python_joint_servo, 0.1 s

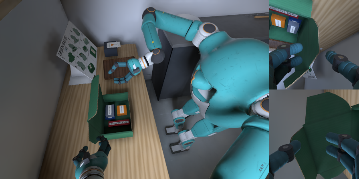R joints 105 63 -82 131 20 -81 -71, 577 -97 1040, 93 11 -35, -36 16 -92, 39, tips 0 -30 145, 12 26 147, -12 27 146. L joints 85 55 -30 57 103 -85 -143, 670 218 1020, 21 -69 -69, 94 33 -4, 37, tips 0 27 146, 12 -26 147, -12 -27 147. Torso joints 429. Base. Camera 532 352 1508, -8 -60 -80, -99 14 0
right.servo_j([1.832, 1.100, -1.423, 2.290, 0.351, -1.416, -1.231])
right.gripper.move(0.039)
right.move_thumb(0.000, -0.030, 0.145)
right.move_index(0.012, 0.026, 0.147)
right.move_middle(-0.012, 0.027, 0.146)
left.servo_j([1.491, 0.959, -0.531, 0.993, 1.805, -1.477, -2.489])
left.gripper.move(0.037)
left.move_thumb(0.000, 0.027, 0.146)
left.move_index(0.012, -0.026, 0.147)
left.move_middle(-0.012, -0.027, 0.147)
torso.move(0.429)
base.move(0.000, 0.000, 0.000)

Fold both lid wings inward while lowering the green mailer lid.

right.servo_j([1.834, 1.315, -1.336, 2.206, 0.755, -1.040, -1.352])
right.gripper.move(0.037)
right.move_thumb(0.000, -0.027, 0.145)
right.move_index(0.012, 0.027, 0.146)
left.servo_j([1.492, 0.957, -0.532, 0.990, 1.805, -1.478, -2.491])
left.move_index(0.012, -0.027, 0.147)
